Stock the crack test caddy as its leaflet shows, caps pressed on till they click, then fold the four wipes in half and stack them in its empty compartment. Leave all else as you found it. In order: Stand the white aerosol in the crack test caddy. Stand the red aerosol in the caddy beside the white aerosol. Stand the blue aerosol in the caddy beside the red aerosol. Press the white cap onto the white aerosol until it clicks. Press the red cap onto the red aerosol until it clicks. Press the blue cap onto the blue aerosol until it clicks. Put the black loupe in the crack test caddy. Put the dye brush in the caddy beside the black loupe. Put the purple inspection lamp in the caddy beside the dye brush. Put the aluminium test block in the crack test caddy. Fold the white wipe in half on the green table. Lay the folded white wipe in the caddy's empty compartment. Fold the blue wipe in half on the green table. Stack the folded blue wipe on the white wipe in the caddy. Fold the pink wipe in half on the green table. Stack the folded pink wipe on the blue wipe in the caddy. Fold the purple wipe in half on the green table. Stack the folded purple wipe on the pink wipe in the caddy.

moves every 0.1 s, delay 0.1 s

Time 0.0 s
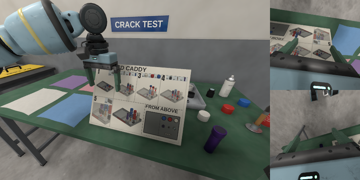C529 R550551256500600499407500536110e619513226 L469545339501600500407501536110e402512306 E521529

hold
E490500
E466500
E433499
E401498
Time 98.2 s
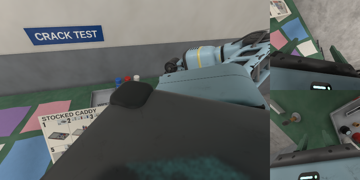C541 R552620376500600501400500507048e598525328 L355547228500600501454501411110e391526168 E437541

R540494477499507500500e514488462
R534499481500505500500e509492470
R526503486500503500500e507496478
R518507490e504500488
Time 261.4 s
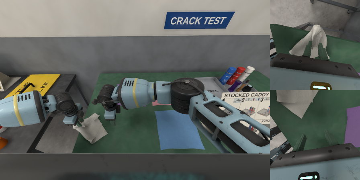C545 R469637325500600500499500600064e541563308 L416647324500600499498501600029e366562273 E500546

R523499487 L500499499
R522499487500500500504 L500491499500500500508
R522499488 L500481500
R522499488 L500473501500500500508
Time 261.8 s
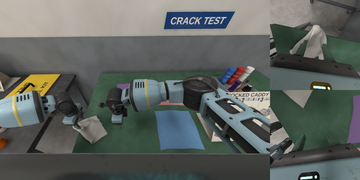C545 R477637320500600500499500600068e551562311 L416646324500600500498500600051e366562273 E500546

R522499487 L502469500
R522499487 L505470499500500500505e497486499
R519499490 L514478498
R514500493499500500503 L524487497499500500504
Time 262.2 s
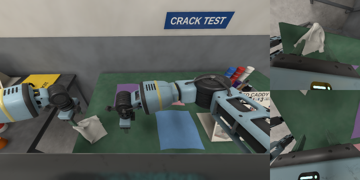C545 R488636314500600501499499600068e561561312 L418632324500600501498499600064e364557272 E500546

R508501496 L530496496
L530499497500500500500
L525500497
L518500497
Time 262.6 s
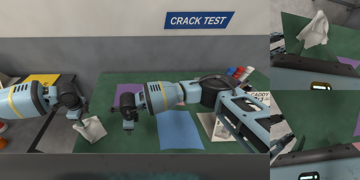C545 R491637313500600500499500600071e565561312 L429630322500600500499500600068e368557278 E500546

L509500498
L503500500500500500503
hold
hold
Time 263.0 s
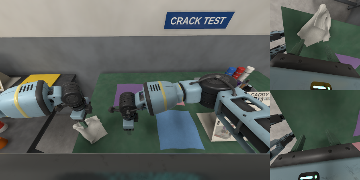C545 R491636313500600500499500600071e565561312 L434630322500600500499500600071e370558280 E500546

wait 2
L500507499
L501516499500500500497
L503525498
L504529497
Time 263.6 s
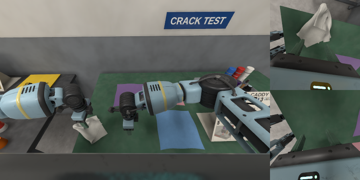C545 R491636313500600500499500600071e565561312 L434632322500600500499500600070e371560281 E500546

L504532497e506512504
L504532497e507512504
L504531497e507514503
L504529497500500500497e507513502
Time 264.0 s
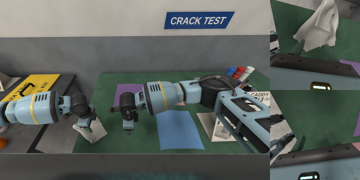C545 R491636313500600500499500600071e565561312 L436647320500600499499501600068e374565282 E500546

L502523498
L501514499
L501509499
L500506500
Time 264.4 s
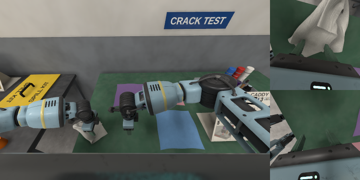C545 R491636313500600500499500600071e565561312 L437657319500600499499501600065e376570283 E500546

L500503500
hold
hold
hold
L500501500500500500490
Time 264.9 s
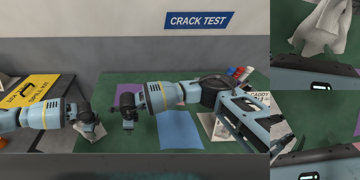C545 R491637313500600500499500600071e565561312 L437658320500600500498500600065e377571283 E500546

L500501500500500500490
L500501500500500500490
L499501500500500500490
L499501499500500500490
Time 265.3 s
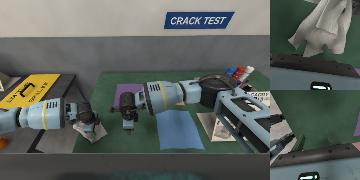C545 R491637313500600500499500600071e565561312 L437658320500600500498500600048e377571283 E500546

L499501499499500500490
L500501499499500500490
L500501500500500500490
L500501499500500500490
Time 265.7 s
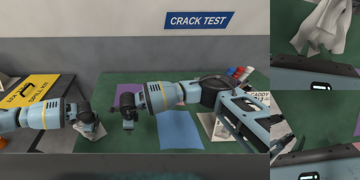C545 R491637313500600500499500600071e565561312 L437658320500600500498500600029e377571283 E500546

L499501499500500500490
L499501499499500501490
L499501499499500501492
L499501500500500500492
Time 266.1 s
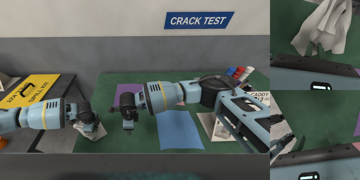C545 R491637313500600500499500600071e565561312 L437658320500600500498500600010e377571283 E500546

hold
L500501499500501500495
hold
hold
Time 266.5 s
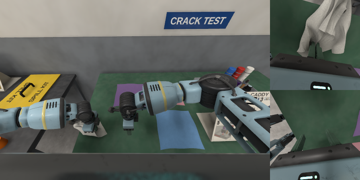C545 R491637313500600500499500600071e565561312 L437658320500600500499500600003e377571283 E500546

hold
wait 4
L499496499
L499489499
L500483500
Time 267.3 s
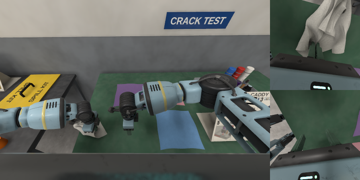C545 R491637313500600500499500600071e565561312 L437658320500600500499500600003e376571283 E500546

L500481499
L496482495
L493484490
L490488486
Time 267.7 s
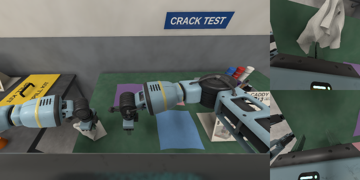C545 R491636313500600500499500600071e565561312 L436650318500600500499500600003e374567282 E500546

L488491483
L487494481
L487494481
L487494481
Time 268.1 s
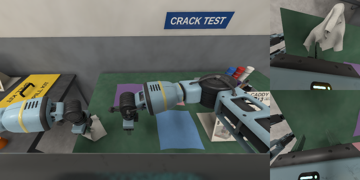C545 R491636313500600500499500600071e565561312 L431646311500600500499500600003e368564275 E500546

L487494482
L489495485
L492496488
hold
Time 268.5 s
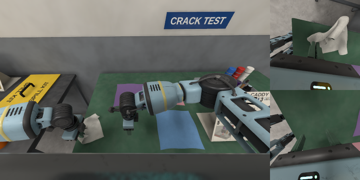C545 R491636313500600500499500600071e565561312 L426643304500600500499500600003e363561268 E500546

L499500498
hold
hold
hold
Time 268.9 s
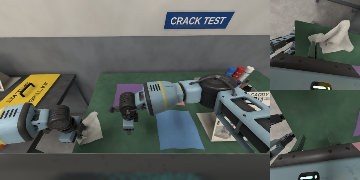C545 R491637313500600500499500600071e565561312 L425643302500600500499500600003e362561266 E500546

L497504496
L495509491
L493513488
L492514487
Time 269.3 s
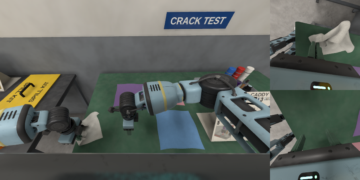C545 R491637313500600500499500600071e565561312 L424644300500600500499500600003e361561264 E500546

L493512488
L494509490500500500522
L496506494
L498503497500500500530
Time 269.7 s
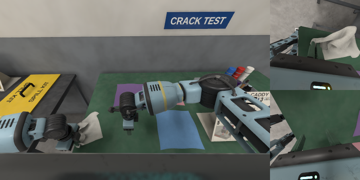C545 R491636313500600500499500600071e565561312 L421649296500600500499500600004e360562261 E500546

hold
L500497499500500500506
L501488501
L502479503500499500507e498489501
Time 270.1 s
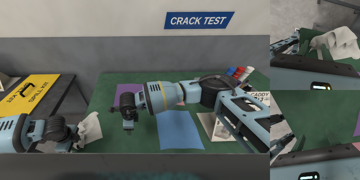C545 R491637313500600500499500600071e565561312 L420650295500600500499500600044e359562260 E500546

L502469504
L502462504499500500506
L503460504
L503463504500500500503
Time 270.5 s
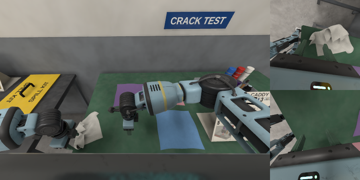C545 R491636313500600500499500600071e565561312 L421639296500600500498500600057e358557259 E500546

L502472503
L501481502
L500491501
hold
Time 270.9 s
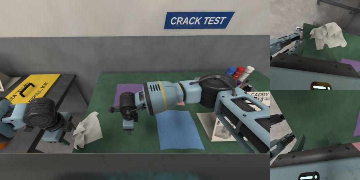C545 R491636313500600500499500600071e565561312 L422625297500600500499500600060e357553258 E500546

L500500501
hold
hold
hold
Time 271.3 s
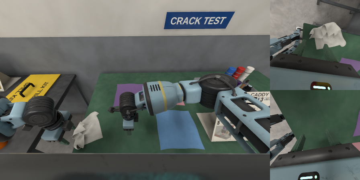C545 R491636313500600500499500600071e565561312 L422624297500600500499500600060e357553258 E500546

B500503500
B500509500
B500517500
B500521500
B500520500
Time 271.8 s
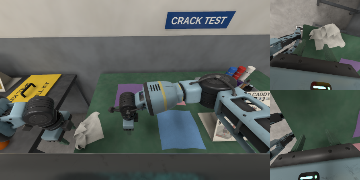C545 R490636313500600500499500600071e563561312 L421624297500600500499500600060e355553258 E500546

B500513500
hold
hold
B500500500
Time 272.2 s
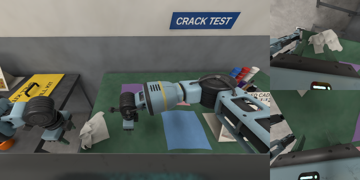C545 R491636313500600500499500600071e566561312 L422624298500600500499500600060e358553258 E500546

B500502500
B500504500
B500505500
B500506500
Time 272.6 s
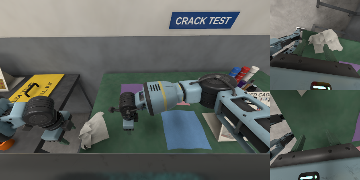C545 R491636313500600500499500600071e565561312 L422624297500600500499500600060e357553258 E500546

B500506500
B500507500
B500507500
B500508500
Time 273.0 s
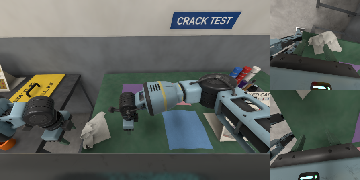C545 R491636313500600500499500600071e565561312 L422624297500600500499500600060e357553258 E500546

B500509500
B500510500
B500510500
B500510500
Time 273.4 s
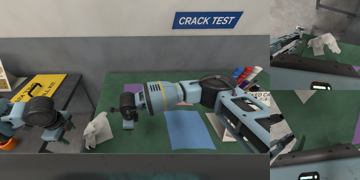C545 R491636313500600500499500600071e565561312 L422624297500600500499500600060e357553258 E500546

B500510500
B500510500
B500511500
B500511500
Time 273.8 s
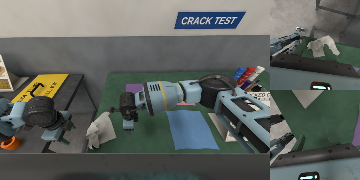C545 R491636313500600500499500600071e565561312 L422624297500600500499500600060e357553258 E500546

B500511499
B500511499
B500510500
B500510500
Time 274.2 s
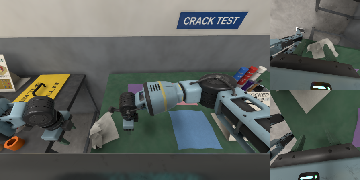C545 R491636313500600500499500600071e565561312 L422624297500600500499500600060e357553258 E500546

B500510500
B500509500
B500509500
B500508500
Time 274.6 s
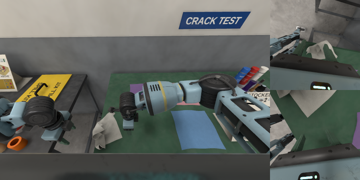C545 R491636313500600500499500600071e565561312 L422624297500600500499500600060e357553258 E500546

B500507500
B500507500
B500506500
B500505500
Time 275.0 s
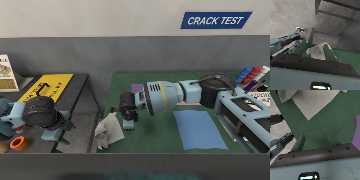C545 R491636313500600500499500600071e565561312 L422624297500600500499500600060e357553258 E500546

B500505500
B500504500
B500503500
hold
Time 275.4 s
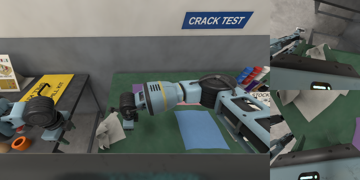C545 R491636313500600500499500600071e565561312 L422624297500600500499500600060e357553258 E500546

hold
hold
hold
hold
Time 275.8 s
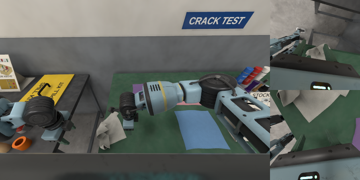C545 R491636313500600500499500600071e565561312 L422624297500600500499500600060e357553258 E500546

hold
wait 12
R499500501500503500500
R498500501500507500497
R497500502500512500500
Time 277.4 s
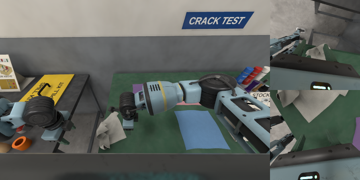C545 R491636313500600500502500600071e565561312 L422624297500600500499500600060e357553258 E500546

R496500503500515500500
R496500504500518500500
R495500504500519500500
R495500504500519500500
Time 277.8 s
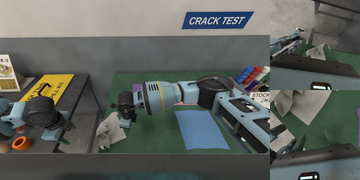C545 R489637314500600500525500597068e564562311 L422624297500600500499500600060e357553258 E500546

R496500504500519500500
R496500504500518500497
R495500504500518500500
R495500504500519500500
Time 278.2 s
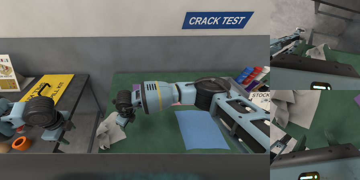C545 R487636316500600500551500586065e562564311 L422624297500600500499500600060e357553258 E500546

R495500504500519500500
R496500505501519500500
R496501505501519500500
R495501504500518500497
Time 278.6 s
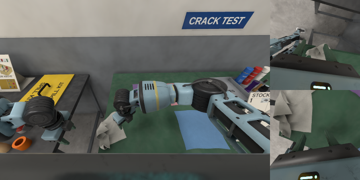C545 R485637318500600500574500568065e560565311 L422624297500600500499500600060e357553258 E500546

R495501504500518500500
R495501504500519501500
R495502504500519501500
R495502505500518500500
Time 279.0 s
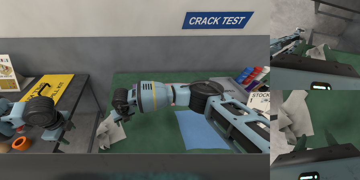C545 R483637320500600500590500544062e558567310 L422624297500600500499500600060e357553258 E500546

R494502505500518500500
R495502505500519500500
R495502505500519500496
R495502505500519500500
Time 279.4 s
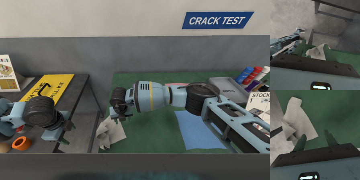C545 R481638322500600500599500517062e556568310 L422624297500600500499500600060e357553258 E500546

R495503505500518500500
R495503505500518500500
R494503505500519500500
R494504505500519500500
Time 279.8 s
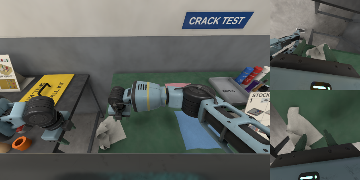C545 R478639324500600500599500489058e553570309 L422624297500600500499500600060e357553258 E500546

R494504505500519500497
R494504505500519500500
R494504506500518500500
R495504506500518500500
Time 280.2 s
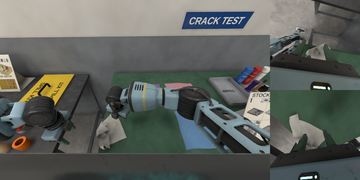C545 R476641326500600500592499461055e549572308 L422624297500600500499500600060e357553258 E500546

R494504505501519501500
R494504505501519501500
R494505506500518500497
R494505506500518500500
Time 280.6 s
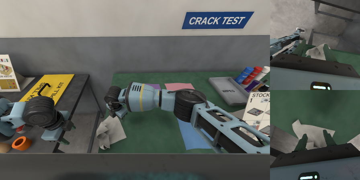C545 R473643329500600500578500437054e546574307 L422624297500600500499500600060e357553258 E500546

R494504505500519500500
R495504505500518500500
R495503505500516500500
R496503504500513500500
